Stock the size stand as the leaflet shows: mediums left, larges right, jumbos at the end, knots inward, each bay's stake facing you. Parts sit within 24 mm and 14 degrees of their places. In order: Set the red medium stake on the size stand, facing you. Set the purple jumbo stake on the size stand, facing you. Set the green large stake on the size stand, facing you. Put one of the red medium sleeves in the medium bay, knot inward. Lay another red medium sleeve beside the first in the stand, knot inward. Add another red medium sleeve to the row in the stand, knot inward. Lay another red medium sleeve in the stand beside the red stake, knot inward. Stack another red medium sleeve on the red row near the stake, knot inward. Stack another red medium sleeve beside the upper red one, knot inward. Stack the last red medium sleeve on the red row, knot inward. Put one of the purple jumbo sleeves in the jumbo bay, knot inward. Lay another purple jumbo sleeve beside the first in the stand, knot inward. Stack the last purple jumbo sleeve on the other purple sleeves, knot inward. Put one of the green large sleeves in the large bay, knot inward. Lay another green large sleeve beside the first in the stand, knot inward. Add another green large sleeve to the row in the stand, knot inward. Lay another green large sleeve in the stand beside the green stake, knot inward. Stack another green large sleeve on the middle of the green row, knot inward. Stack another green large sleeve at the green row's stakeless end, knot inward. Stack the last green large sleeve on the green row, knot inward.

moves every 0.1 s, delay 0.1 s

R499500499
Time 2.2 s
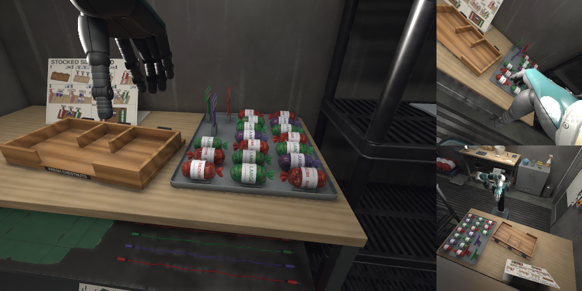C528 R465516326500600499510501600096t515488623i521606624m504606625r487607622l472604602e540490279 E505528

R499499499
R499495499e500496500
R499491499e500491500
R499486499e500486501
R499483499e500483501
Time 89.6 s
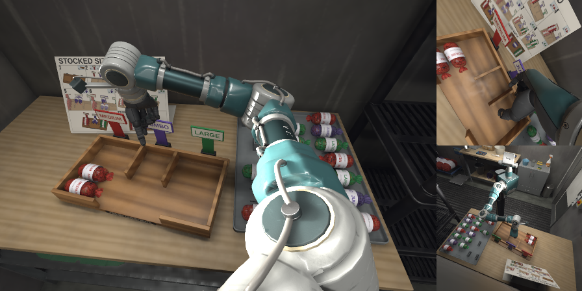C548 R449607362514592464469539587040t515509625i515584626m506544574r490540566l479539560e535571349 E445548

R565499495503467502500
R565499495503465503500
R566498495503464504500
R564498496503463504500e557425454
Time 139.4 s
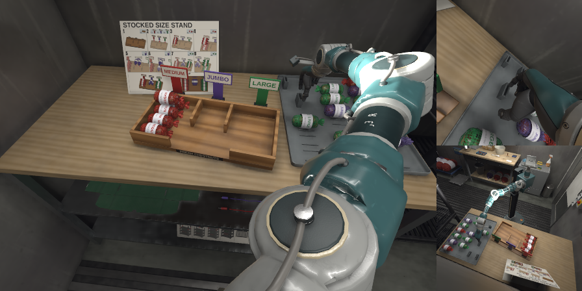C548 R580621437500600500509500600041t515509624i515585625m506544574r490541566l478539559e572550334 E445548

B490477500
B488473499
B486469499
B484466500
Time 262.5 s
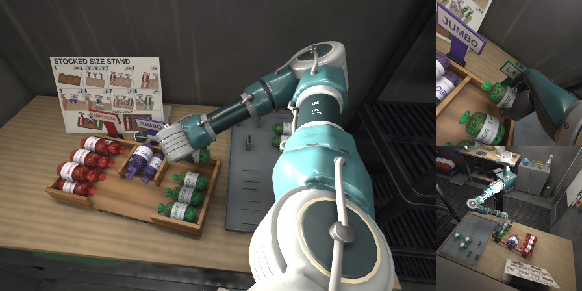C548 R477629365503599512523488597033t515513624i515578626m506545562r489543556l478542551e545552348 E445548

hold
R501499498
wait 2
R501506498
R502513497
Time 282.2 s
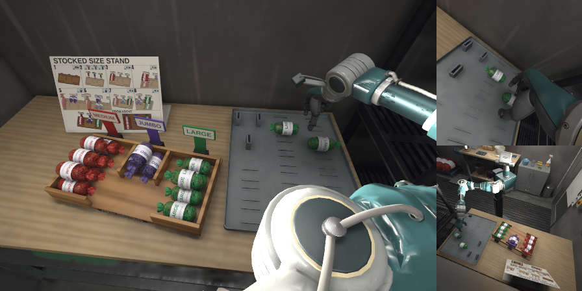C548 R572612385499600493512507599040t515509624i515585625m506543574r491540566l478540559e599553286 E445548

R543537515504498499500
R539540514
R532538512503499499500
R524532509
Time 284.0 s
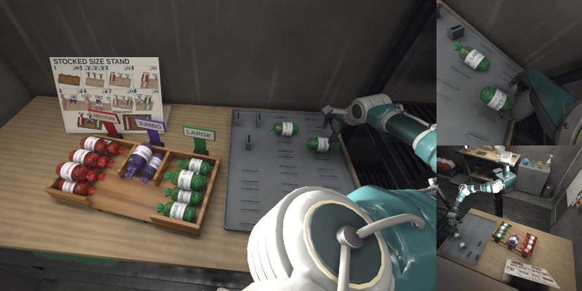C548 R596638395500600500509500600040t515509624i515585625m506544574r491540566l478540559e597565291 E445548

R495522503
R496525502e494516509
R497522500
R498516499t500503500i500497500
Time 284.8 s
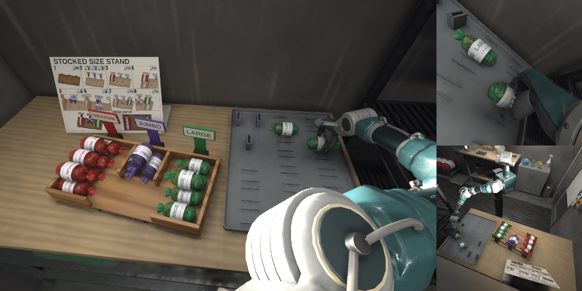C548 R595650396500600500509500600035t515512624i515580625m506544574r491540566l478540559e595571294 E445548

Rt500507500i500493500m500500499r500501499
Rt501515499i501487499m500500497r500500497l500500497
Rt501518498i501483497l501500497
Rm500500497r500500497
Rt502519497i502482496m500500497r500500497l501501498
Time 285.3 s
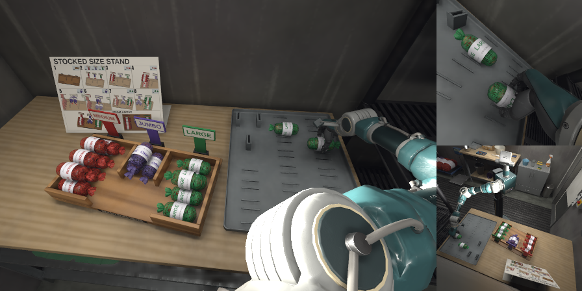C548 R595650395500600500509500600033t515513625i515578625m506544571r491540564l479540557e595571294 E445548

Rt501519497i502482497m500500497l500500498
R498498500m500500497r499500497l500500498
R498493500m500500497r499500497l500500498
R498487500
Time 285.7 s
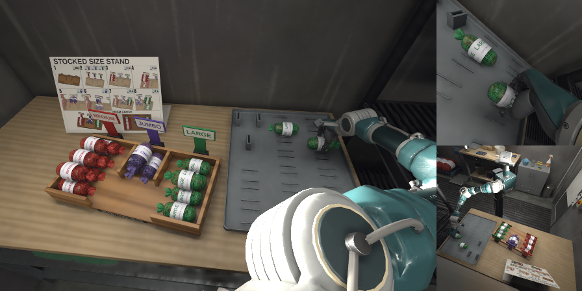C548 R595649396500600500509500600032t515514624i515578625m506544567r490540560l479540554e595570293 E445548

R497476499500499500500m500500497r500501497l500501498
R495465499500498500500
R491454498500496500500
R486447498499493500500m500501499r500501499l500501499e504483494
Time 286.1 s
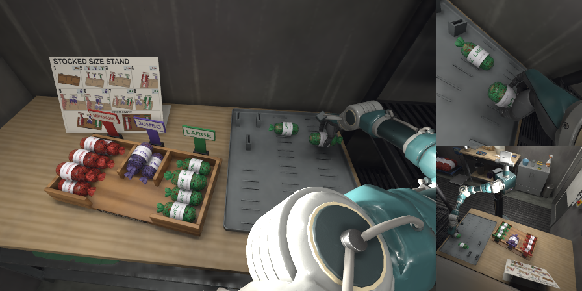C548 R594639395500600500507500600032t515514624i515578625m506544564r490541557l478541552e597564291 E445548

R480442497499490500500e503485497
R474440497499487500500
R470442496498484500500m500501499r500502499
R465445495497481500500
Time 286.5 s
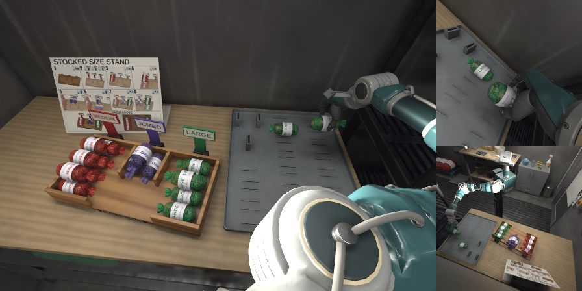C548 R586616394500600499492501600033t515514624i515578625m506545563r490541556l478542551e598557289 E445548

R459454493497477500500
R453464491497473499500
R445477488497468499500e495501517
R439487485496465498500e493506521
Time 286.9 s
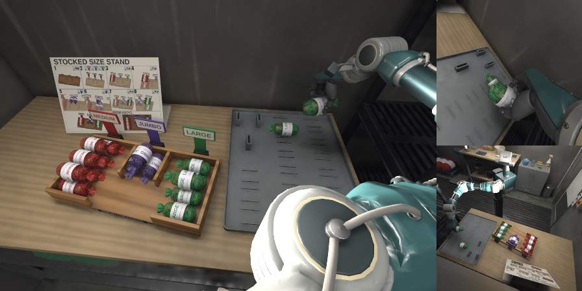C548 R569599391503600496459505591033t515514624i515578625m506545562r490543556l478542551e597554293 E445548

R436495482496463498500
R434498480496461497500
R434500476497460497500
R435500473497460497500
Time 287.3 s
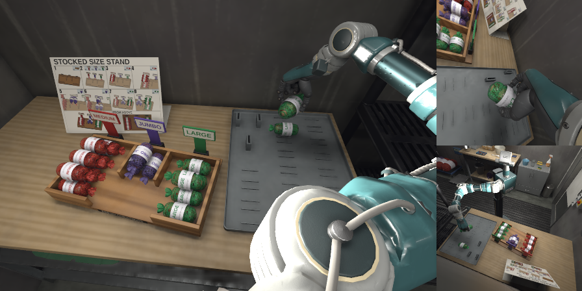C548 R544597384510599494419511557033t515514624i515578625m506545562r490543556l478542551e594555302 E445548

R437500470498460497500
R438500469498460496500e480501535
R439499466499460496500
R440499464500460496500
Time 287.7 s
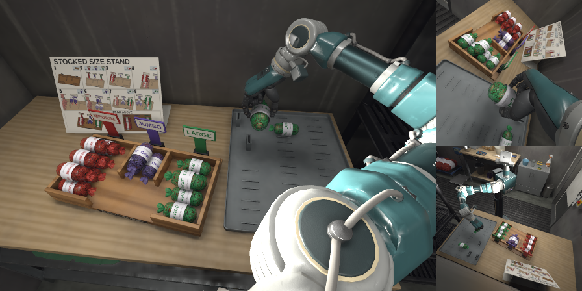C548 R519597372517598500402517504033t515514624i515578625m506545562r490543556l478542551e587554315 E445548

R443500460500460496500
R445502459501460496500
R448506458501462497500
R451512457502463497500
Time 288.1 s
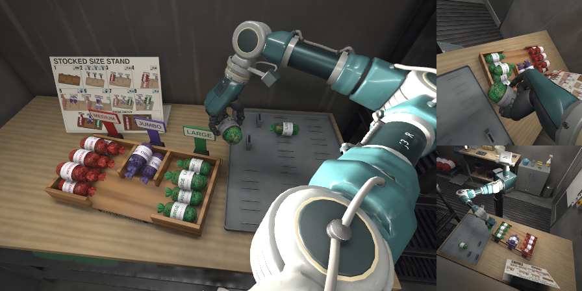C548 R496598357520597512416524451033t515514624i515578625m506545562r490543556l478542551e575552330 E445548

R455520457502465498500
R459527458502467498500
R463533460502470499500
R468535463502473499500
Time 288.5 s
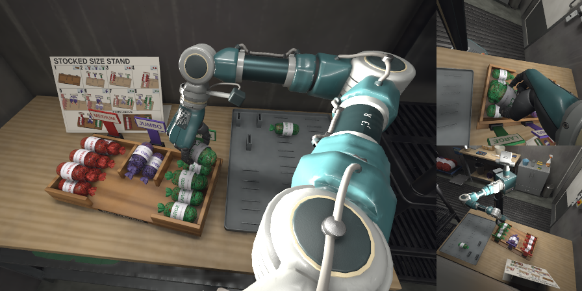C548 R478607341515596524450528418033t515514624i515578625m506545562r490543556l478542551e558552342 E445548

R475531470502478500500e465504517
R482525478501484500500e472502512
R489517486501490500500
R494511492501495500500
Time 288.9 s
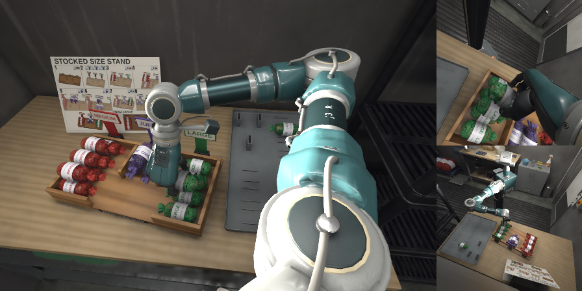C548 R469619330509595529475531408033t515514624i515578625m506545562r490543556l478542551e546554348 E445548

R498504496
hold
hold
hold
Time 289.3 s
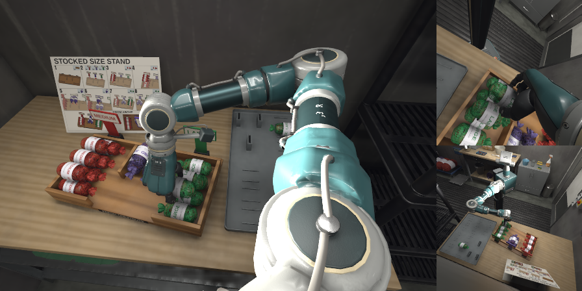C548 R468621329508595530477531408033t515514624i515578625m506545562r490543556l478542551e545554349 E445548

hold
R501499498
R502499498
hold
hold
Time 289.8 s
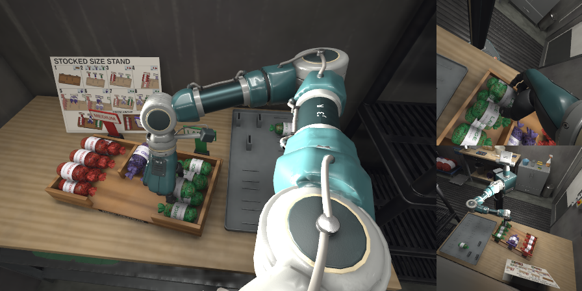C548 R468621329508595530477531408033t515514624i515578625m506545562r490543556l478542551e545554348 E445548

R500499498
hold
R501503497500499501500
R502509495500499503500
R503517494501499504500
R503523495501500504500
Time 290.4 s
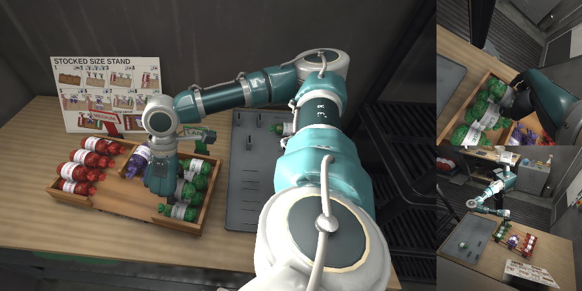C548 R468624328505595530477531408033t515514624i515578625m506545562r490543556l478542551e546555348 E445548

R502523496
R501518498
R500512498t500509499i501491499
R500506499t499500500i500499500
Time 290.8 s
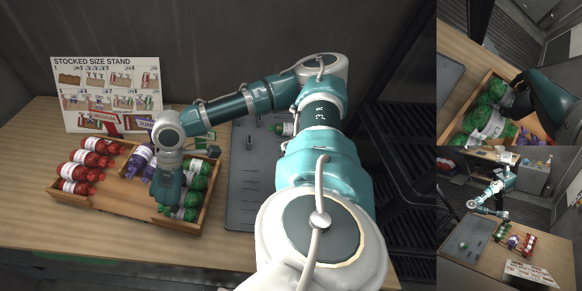C548 R469633327503595531476531408033t515514624i515578625m506545562r490543556l478542551e546557348 E445548

Rt500499500i500501500
Ri500503500
R500501498500499500500t500499500i500503500
R500501498t500498500i500503500
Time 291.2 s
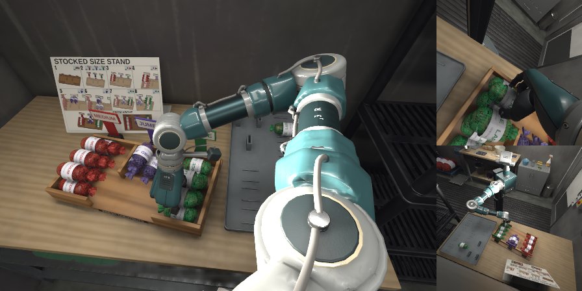C548 R469633328502595531476531408037t515511624i515580625m506545562r490543556l478542551e546557348 E445548

hold
Rt500499500
Ri500501500
hold
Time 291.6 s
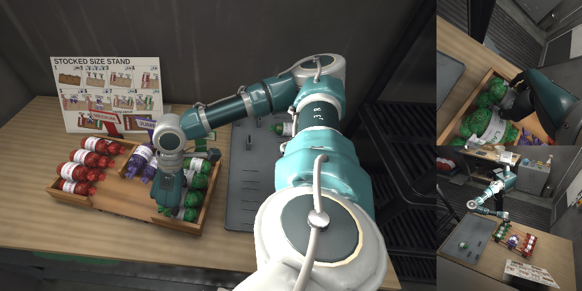C548 R469634327502595531477531408040t515509624i515582625m506545562r490543556l478542551e546557348 E445548

hold
R500494497
R501488496500501500500
R503479496500503500500t500501500
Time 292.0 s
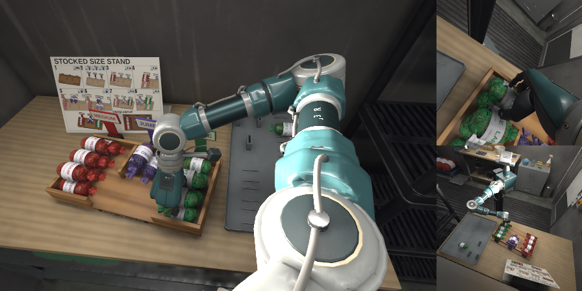C548 R469632327502595531477531408041t515508624i515583625m506545562r490543556l478542551e546557348 E445548

R507471499500507500500t500499500i500502500m500499503r500499502l500499501
R513463506499513501500t500500501m500498507r500497503l500500503
R520461514498519501500t500501500m500498507r500498506l500499503
R529464524497527501500t500501500m500499507r500499504l501498506
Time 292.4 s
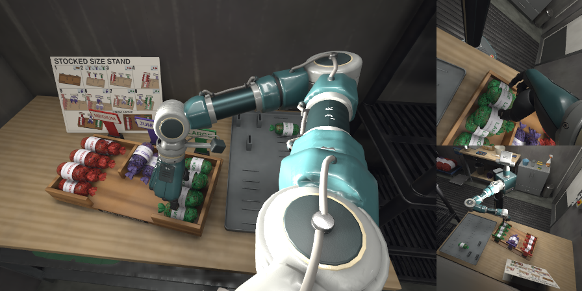C548 R473620328505595529465529411041t515508625i515584625m506544567r490541558l478541553e557553343 E445548

R535471532497532501500m500500505
R540480539497537501500r500500502l500500503e549498465
R542487542497539502500r500500502l500500502e545502463
R544493543497540503500m500500501r500500502e540502463
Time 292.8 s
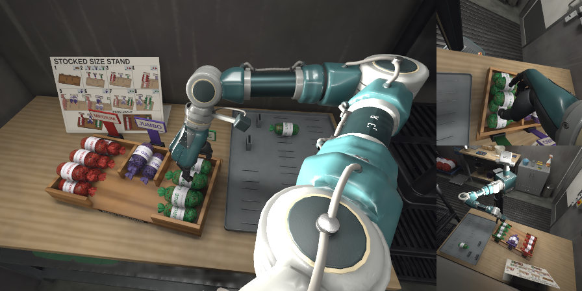C548 R487609342515597520428525435040t515509625i515584625m506543573r490540563l478540558e575552330 E445548

R545497544498540503500r500500502e534500464
R546499544499541503500r500500502e528500467
R546500544499541503500r500500502e523501470
R546500544500541504500e518500474
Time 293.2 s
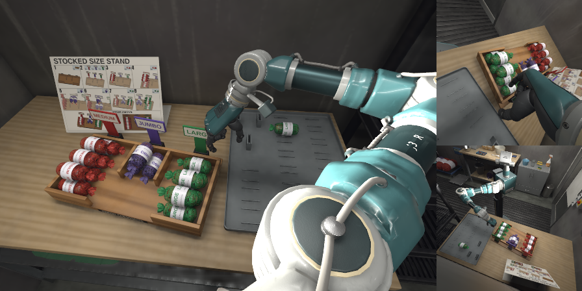C548 R505608360518598506403519484040t515509625i515584625m506543574r490540565l478539559e587552316 E445548

R546500544501541504500e515499477
R546499544501541504500e512499481
R546499544502541504500e508499487
R545501544503541503500e505499491
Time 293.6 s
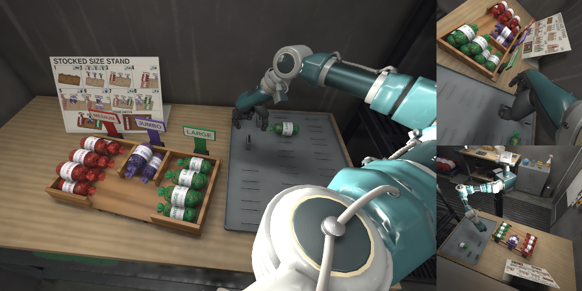C548 R524608378512599496409513540040t515509625i515584625m506543574r490540566l478539559e592552307 E445548

R544503543503540503500e502499497
R543509541503539503500
R541516540504537502500
R539526538504535501500
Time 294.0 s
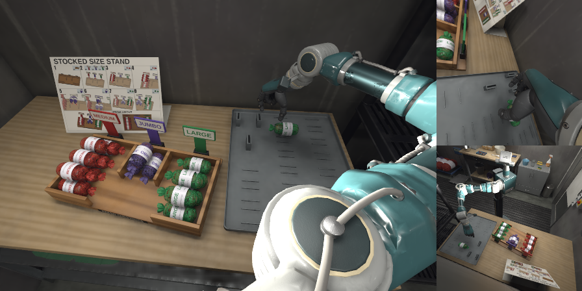C548 R543611395504600494445507583040t515509625i515585625m506543574r490540566l478539559e592551306 E445548

R536533536504533501500
R532539532504531500500e488504522
R528540529504528500500e486506524
R521535523504522499500e485506524
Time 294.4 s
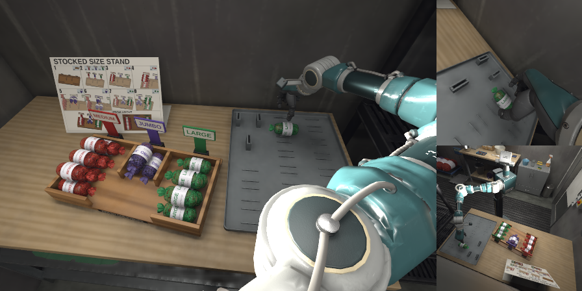C548 R558625409500600497488503599040t515509625i515585625m506543574r490540566l478539559e588551313 E445548

R516529517503516499500e486505522
R508520510502510499500
R503512505
R500505501501502499500
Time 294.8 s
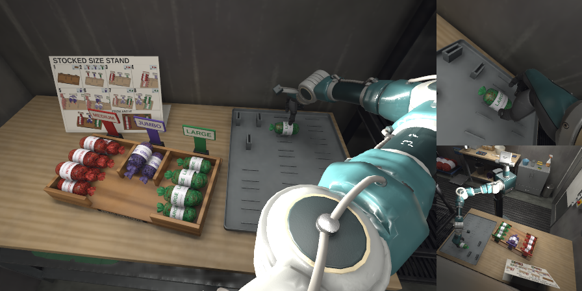C548 R564635416500600500509500600040t515509625i515585625m506543574r490540566l478539559e584552319 E445548

hold
R499500498500500500500
hold
hold
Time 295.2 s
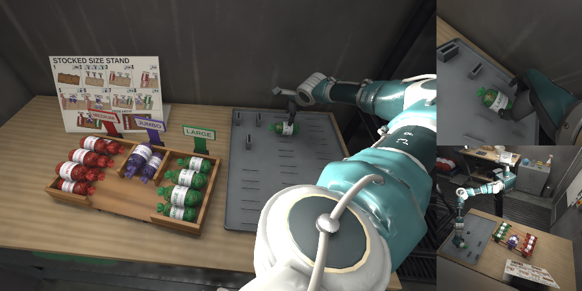C548 R565636417500600500509500600040t515509625i515585625m506543574r490540566l478539559e584552319 E445548

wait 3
R498499498
hold
hold
R499500499
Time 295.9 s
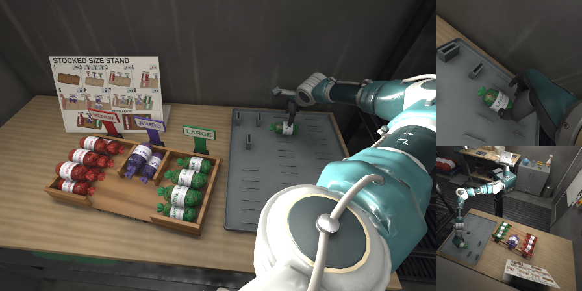C548 R564636416500600500509500600040t515509625i515585625m506543574r490540566l478539559e584552319 E445548

hold
R499501499
R499506499
R500514499
R500522499
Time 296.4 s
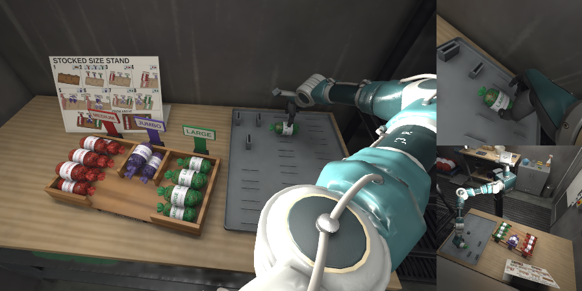C548 R564639417500600500509500600040t515509625i515585625m506543574r490540566l478539559e583552321 E445548

R500526499500499500500
R500522498
R499515498t500502500i500497500
R499508498t500504500i500495500
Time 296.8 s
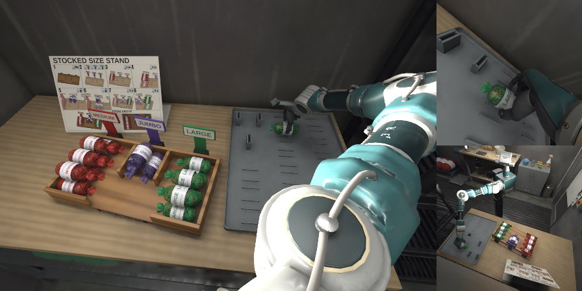C548 R565648417500600500509500600039t515509625i515584625m506543574r490540566l478539559e580553324 E445548

R499504498t500504500i500495500
Rt500499500i500495500
Ri500495500
Rt500505500i500494500
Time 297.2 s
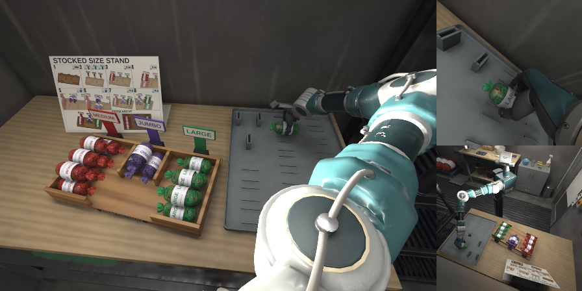C548 R565649417500600500509500600036t515510625i515578625m506543574r490540566l478539559e579553325 E445548

Rt500513499i501489499m500500497r500500497l501500498
Rt501520497i502485497
Rt501518498i502485497m500500497r500500497l501500497
Rt501519497i502482496m500500497r500500497
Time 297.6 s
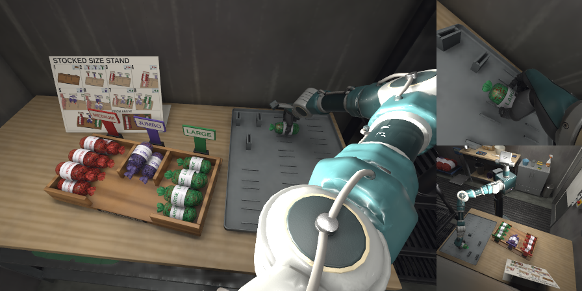C548 R565649417500600500509500600033t515513624i515577625m506543571r490540563l479539557e579553325 E445548

Rm500500497l500500498
R498498498m500500497r500500497l500500498
R498494498m500500497r500500497l500500498
R499487498
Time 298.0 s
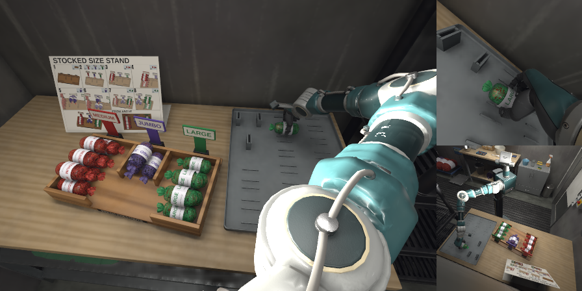C548 R564649417500600500509500600033t515513624i515577625m506543567r491540560l479540554e579553325 E445548

R499477497m500500497r500501497l500501498
R498467495e512498485
R495457492e516497481
R492450488500501500500m500501498r499501499l500501499e516496479
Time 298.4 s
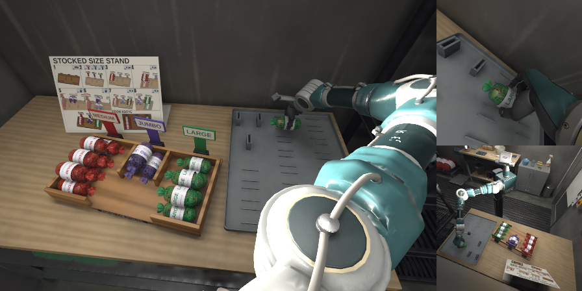C548 R564637416500600500509500600033t515513624i515577625m506543564r491541557l479541552e584553318 E445548

R489446483
R487443480
R485444476500501500500t502519498m500501500r500502499l500501499
R482446473e510493481
